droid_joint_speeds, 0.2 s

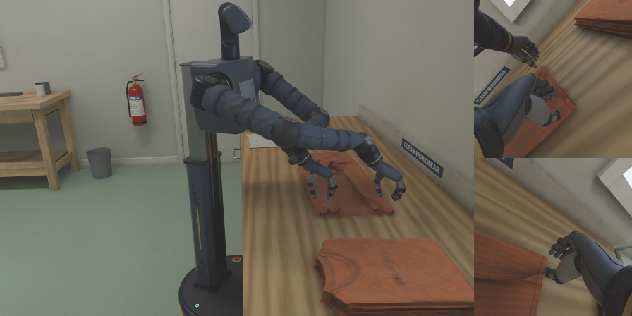R joints 73 13 -96 66 49 -50 55, 662 -6 871, -2 0 -100, 97 26 -2, 30, tips 15 25 124, 21 69 125, 4 69 125, -12 70 122, -28 72 109. L joints 58 -3 -93 92 19 -103 105, 453 -105 874, 6 2 -100, -97 -25 -6, 30, tips 15 -24 124, 21 -69 125, 4 -69 125, -13 -70 122, -27 -72 109. Torso joints 747. Base. Camera 789 -1356 1490, -45 83 -34, 89 46 -4

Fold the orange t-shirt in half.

[-0.20, -0.15, -0.02, -0.30, -0.14, 0.19, 0.00, 0.69, 0.000, 0.000, 0.000, 0.000, 0.000, 0.000, 0.000, 0.000, 0.000, 0.000, 0.000, 0.000, 0.000, 0.000, 0.000, -0.19, -0.04, -0.13, -0.30, -0.18, 0.27, 0.04, 0.69, 0.000, 0.000, 0.000, 0.000, 0.000, 0.000, 0.000, 0.000, 0.000, 0.000, 0.000, 0.000, 0.000, 0.000, 0.000, 0.001, 0.000, 0.000, 0.00]
